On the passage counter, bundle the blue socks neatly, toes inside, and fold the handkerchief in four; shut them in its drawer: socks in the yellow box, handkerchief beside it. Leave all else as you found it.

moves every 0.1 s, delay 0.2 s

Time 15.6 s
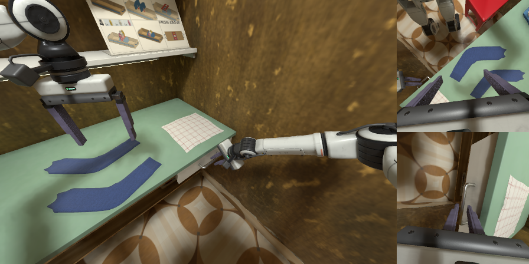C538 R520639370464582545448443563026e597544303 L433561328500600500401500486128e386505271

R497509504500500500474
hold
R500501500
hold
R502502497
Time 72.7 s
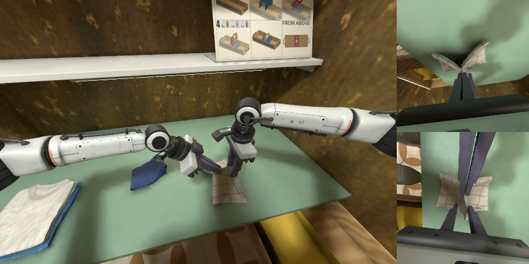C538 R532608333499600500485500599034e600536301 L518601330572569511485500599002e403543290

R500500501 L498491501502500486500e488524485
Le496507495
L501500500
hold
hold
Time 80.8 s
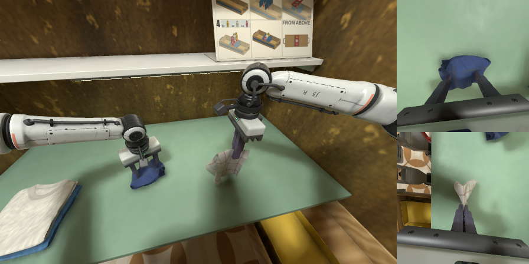C538 R531587334500600500485500599003e599527302 L443618343488598517419500441072e398525287

L497502497500500500490
L497502498500500500490
L497502498500500500490
L497502497499501500490
L497502498499501500490
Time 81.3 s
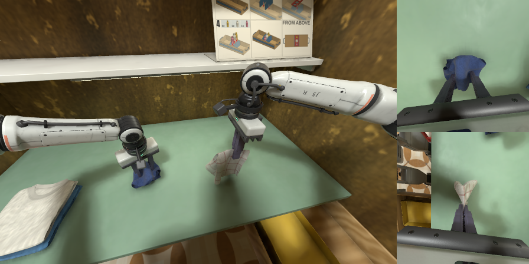C538 R531587334500600500485500599003e599527302 L442618342488598517420500441046e396525286

L499502499500500500490
L500502499500500500490
L500502500500500500490
L499503500500500500490
L499503500499500500490
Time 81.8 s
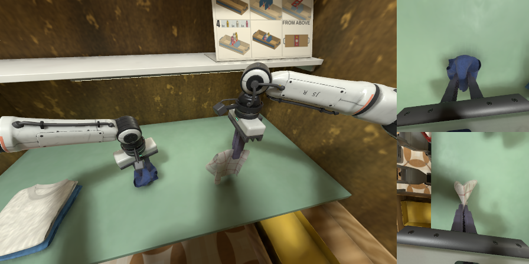C538 R531587334500600500485500599003e599527302 L441618341488598517419500441026e395524285

L499503499499500500490
L500503499500500500490
L500503499500500500491
L500503500499500500491
hold
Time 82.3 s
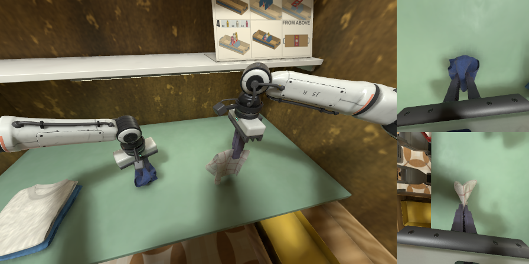C538 R531587334500600500485500599003e599527302 L441617341488598517419500441018e395524285

hold
L500496499500500500500
L500489499
L500479500500502500500
L501471500500505500500
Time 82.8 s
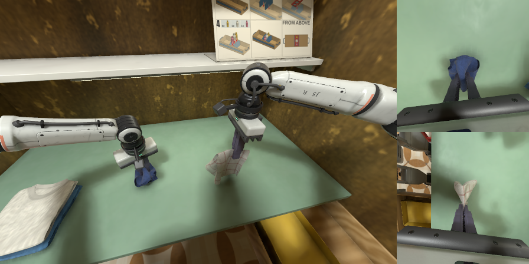C538 R531587334500600500485500599003e599527302 L441617341488598517419500441018e395524285

L503475498500513500500e495485493
L505484496500522500500
L507491495500528500500
L508494494499531500500
L508494493499532500500
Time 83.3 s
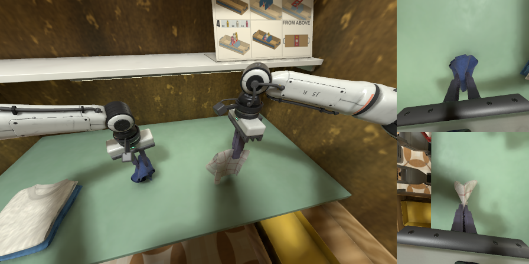C538 R531587334500600500485500599003e599527302 L442605340491598519409500458018e392518281

L508494492500533500500e491500492
L508495492500533500500e492498492
L507495492500533500500
L507495492500533500500
L508495492500533500500
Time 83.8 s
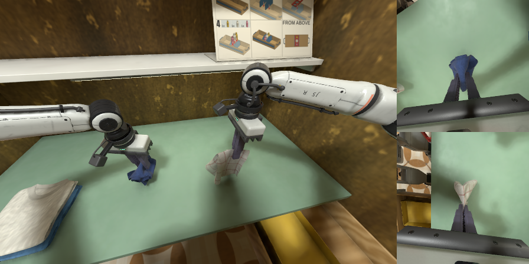C538 R531587334500600500485500599003e599527302 L447602336504598520401500517018e387518277

L508495492500533500500
L507495491500533500500e498501498
L507495491500533501500
L506494492500531500500
L505496494500524500500
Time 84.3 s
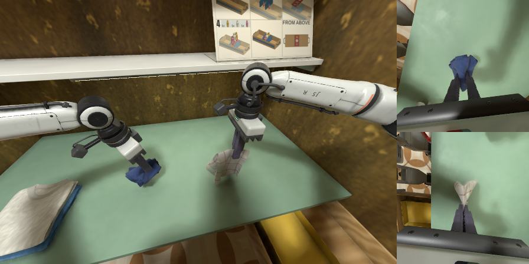C538 R531587333500600500485500599003e599527302 L450599331515598514429501571017e384520274

L503498496500516500500
L502499497500509500500
hold
L500500500
hold
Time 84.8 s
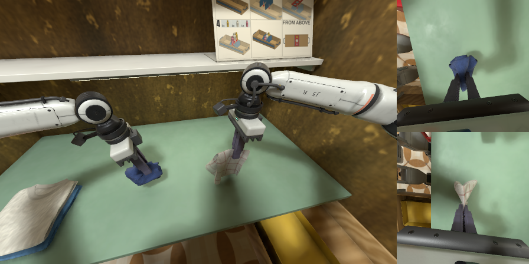C538 R531587333500600500485500599003e599527302 L453597328519598508461500592017e383521275

hold
hold
hold
hold
hold
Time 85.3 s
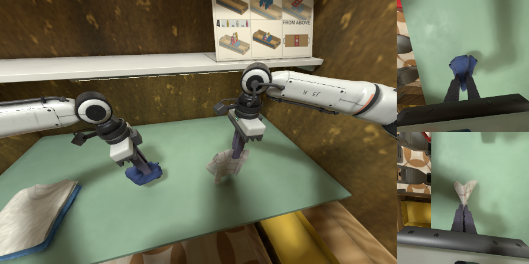C538 R531587333500600500485500599003e599527302 L453597328519598508461500592017e383521275

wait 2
B499500499
B498500497
B497500494
B495500492
B493500490
B492500488
B492500487
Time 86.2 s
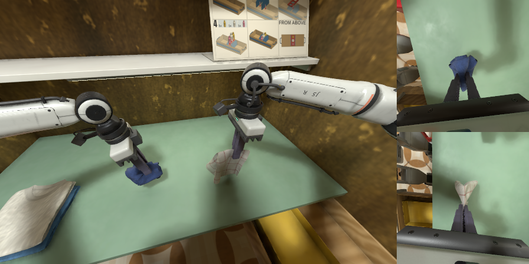C538 R531587333500600500485500599003e599527301 L453597328519598508461500592017e383521274

B491500486
B490500485
B490500484
B490500484
B490500485
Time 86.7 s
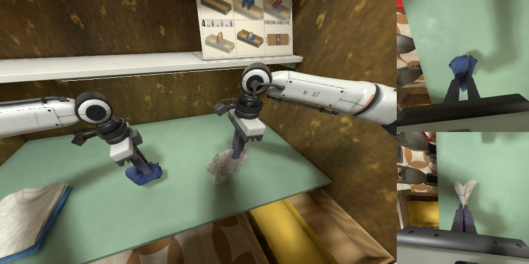C538 R531587333500600500485500599003e599527302 L453597328519598508461500592017e383521274

B491501486
L500500500500501500500 B492501487
B492500488
B493500489
B494500491
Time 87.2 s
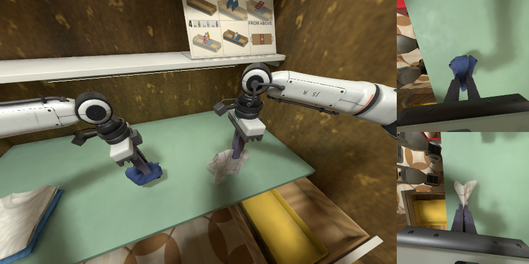C538 R531587334500600500485500599003e599527302 L453597328519598508461500592017e383521275

B496500493
B498500496
hold
B499500499
B498500497
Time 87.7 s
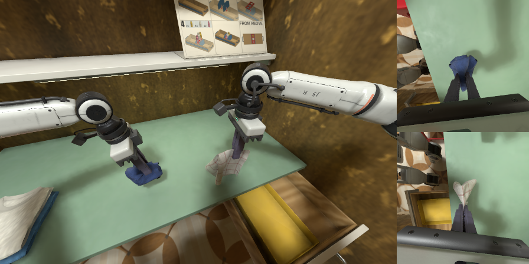C538 R531587334500600500485500599003e599527302 L453597328519598508461500592017e383521275

B496500494
B495500492
B493500490
B492500488
B491500487
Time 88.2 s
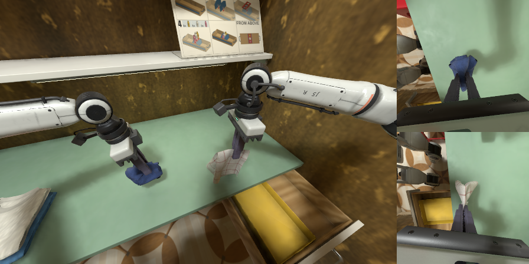C538 R531587333500600500485500599003e599527302 L453597328519598508461500592017e383521275

B491500486
B491500485
B490500484
B490500484
B490500485
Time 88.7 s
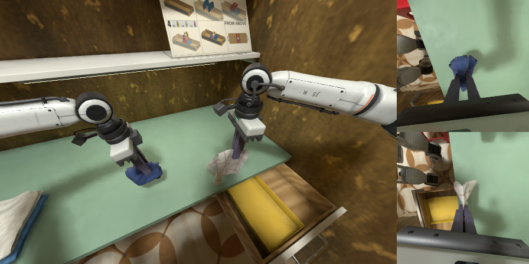C538 R531587333500600500485500599003e599527302 L453597328519598508461500592017e383521275

B491500486
B491500486
B492500488
B494500490
B495500492
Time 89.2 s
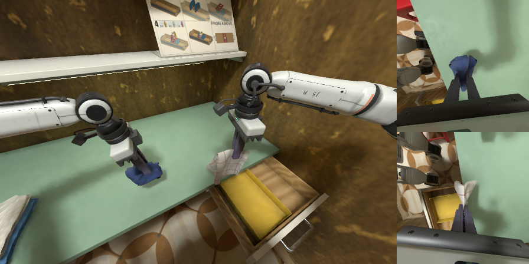C538 R531587333500600500485500599003e599527302 L453597328519598508461500592017e383521275

B496500494
B498500496
hold
B499500499
B497500497
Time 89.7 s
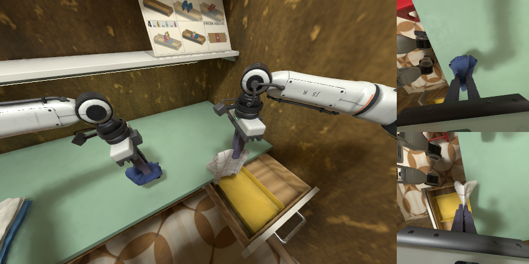C538 R531587334500600500485500599003e599527302 L453597328519598508461500592017e383521275

B496500493
B494500491
B493500489
B492501488
B491501486
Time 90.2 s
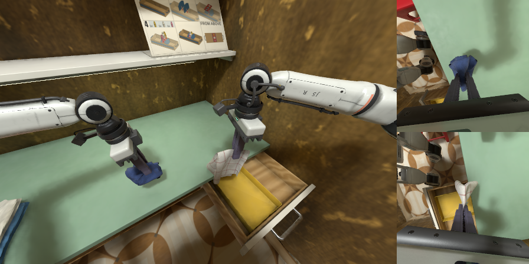C538 R531587333500600500485500599003e599527302 L453597328519598508461500592017e383521274

B490500485
B490500484
B490500485
B491500485
B491500486
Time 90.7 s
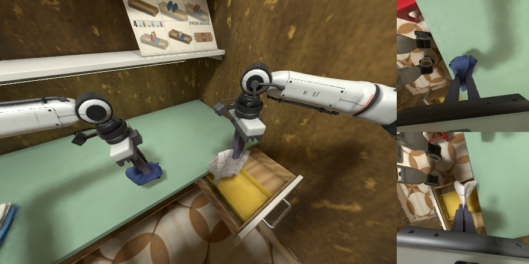C538 R531587334500600500485500599003e599527302 L453597328519598508461500592017e383521275

B491500486
B492500488
B494500490
B495500492
B497500494
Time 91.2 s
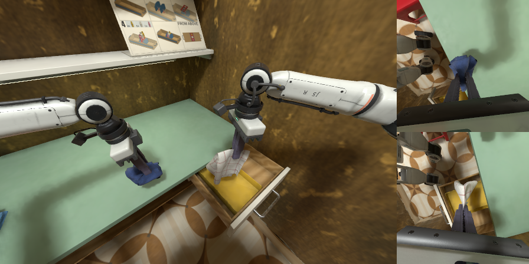C538 R531587334500600500485500599003e599527302 L453597328519598508461500592017e383521275

hold
hold
hold
hold
hold
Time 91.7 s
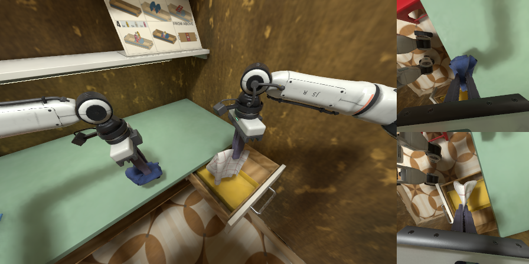C538 R531587333500600500485500599003e599527302 L453597328519598508461500592017e383521275

hold
hold
hold
hold
hold
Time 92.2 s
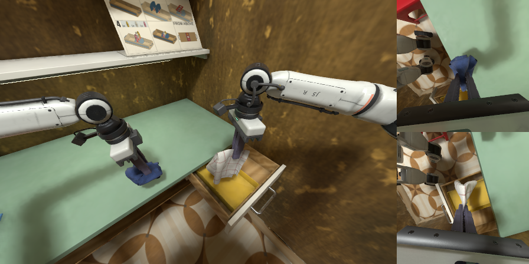C538 R531587333500600500485500599003e599527302 L453597328519598508461500592017e383521275

hold
hold
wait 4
R509501499500498500500 L508501500501500499500
R519502499500495500500 L519502501502499497500
R534504498500491500500 L534503501503498496500
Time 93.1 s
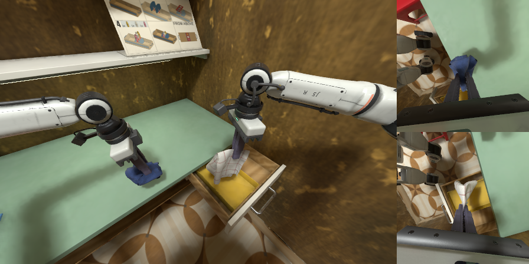C538 R531587333500600500485500599003e599527302 L453597328519598508461500592017e383521275

R547506498500488500500 L546505502503497494500
R555507497500486500500 L553505502504496493500e520502518
R557507497500485499500 L555505502505496492500e522502518
R557507497500485499500 L555506502505496492500e524503518
R557508497499485499500 L555506502505496492500
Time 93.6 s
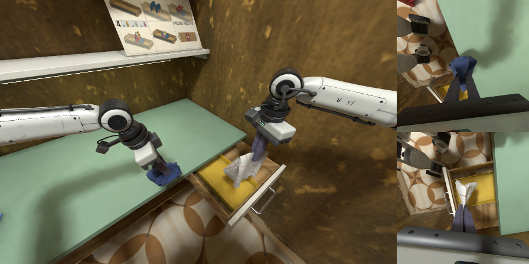C538 R552589332499600500467499594003e614530289 L473600329527595514455500589017e391523281

R557510496500486499500 L556505502505495492500
R554513496500488499500 L556505502505495492500
R549520496500492499500 L555505503505496492500e534508516
R544527496500496500500 L554506503505496492500
R534532498500498500500 L552509503505496492500
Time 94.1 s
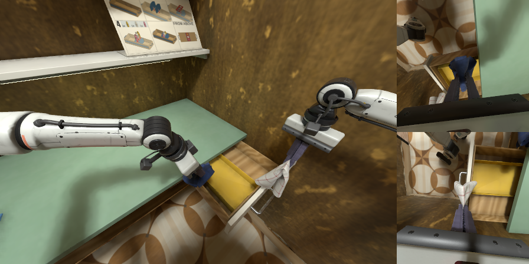C538 R583595329500600500443500582003e628533269 L503603329538589525447499585017e407526292

R523535502 L547514504504496493500
R507535508 L538524506503497496500
R495534515 L529534508502499498500e529523504
R486526521 L522540509
R481518525e486503530 L516542510
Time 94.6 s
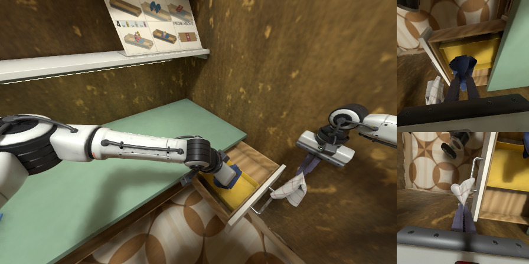C538 R599612330500600499440500580003e630536262 L530610331546582534441500580017e427536298

R478512527 L509541512
R477508529 L503538514
R477508529 L497534514
R477509529 L494529513500499500515
R478512527 L494522511e504511497
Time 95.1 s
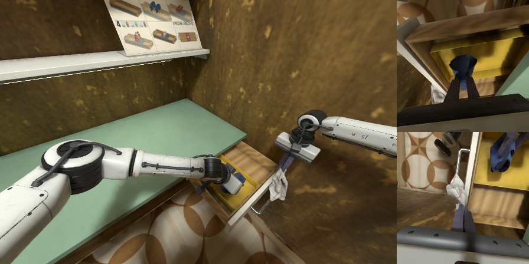C538 R589622343500600499440501580003e622539279 L539632336547581535441500581017e439550297

R479514526 L495517508500499500540e503506498
R480515526 L496511505500500500540
R481517525 L499506503500500500540
R482518523 L500502502500500500524
R483519522 L501501501
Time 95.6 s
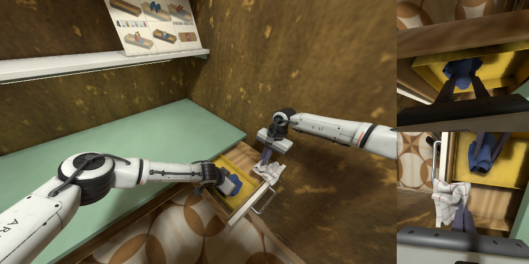C538 R577629359500600499440501580003e609543294 L537643342547581535440500580055e441556295

R484520521 L501501502
R485520519 L502501501
R488520516 L502500501
R490519513 L501499501
R493514509 L500495500
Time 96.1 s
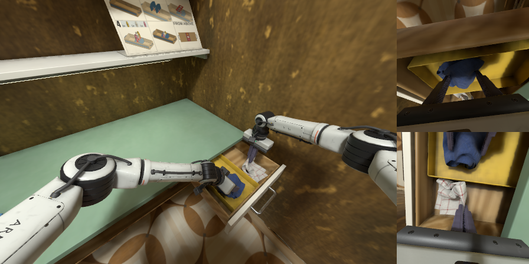C538 R568640371500600499440501580003e593550304 L537644342547581535440501580079e442557295

R496509506 L499489499
L495479497
L491469494
L485461489e475472505
L478459483
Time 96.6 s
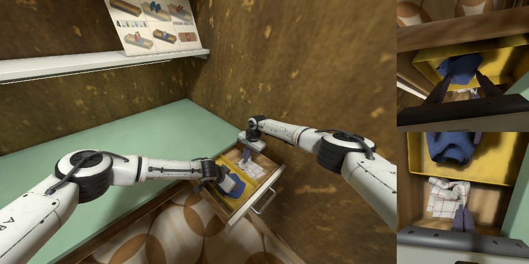C538 R565646375500600500440500580003e584554307 L537639342547581535440500580079e440554296

L470462477
L463468472
L457476468e453479489
L453484466500500501500
L450488464
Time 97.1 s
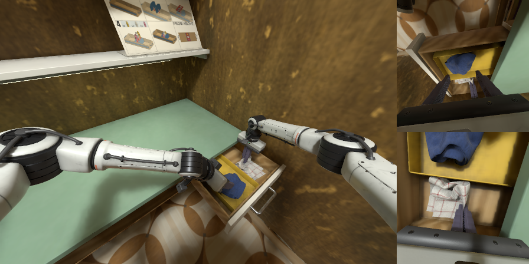C538 R565646375500600500440500580003e584554307 L522618332547581536440500580079e420540296

L449488464
L451489465e449489468
L455491467e456489466
L467494475e468492472
L479496484e479495480
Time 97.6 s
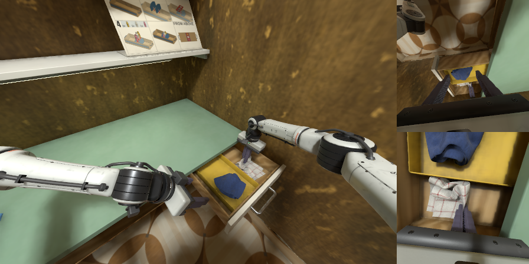C538 R565646375500600500440500580003e584554307 L495609313547580536440499580079e392533284

R500502500 L489499492e489498489
Le497498497
hold
hold
hold
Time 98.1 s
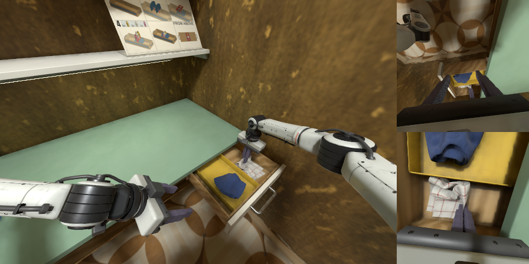C538 R565646375500600500440500580003e584554307 L485607305547581536440499580079e382531274

hold
L500500501
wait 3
R501500501500499500500
R502499502500497500500
R502499503500496500500
R503500503500495500500
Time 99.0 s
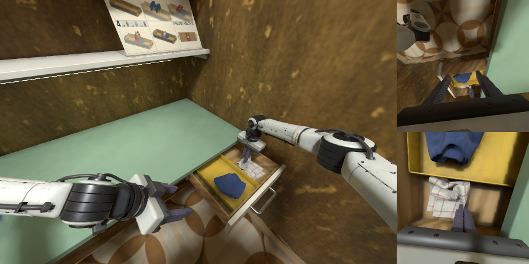C538 R565646375500600500439500580003e584554307 L485607305547581536440499580079e382530274

R503500503500495500500
R503501503500495500500
R503501503500496500500
R502501502500497500500
R501501501
